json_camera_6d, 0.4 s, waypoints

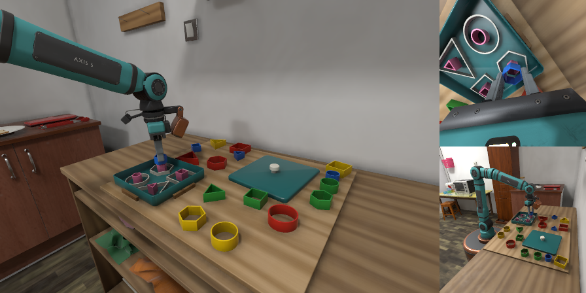R -203 30 727, 5 94 34, -36 -30 88, 36. Base. Camera 340, -5 -94 -34
{"arm": {"position": [-0.203, 0.030, 0.727], "rotation": [-0.931, 0.167, -0.324, -0.361, -0.303, 0.882], "gripper": 0.036}, "base": [0.000, 0.000, 0.000]}

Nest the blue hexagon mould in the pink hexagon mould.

{"arm": {"position": [-0.202, 0.049, 0.734], "rotation": [-0.931, 0.175, -0.321, -0.361, -0.294, 0.885], "gripper": 0.032}, "base": [0.000, 0.000, 0.000]}
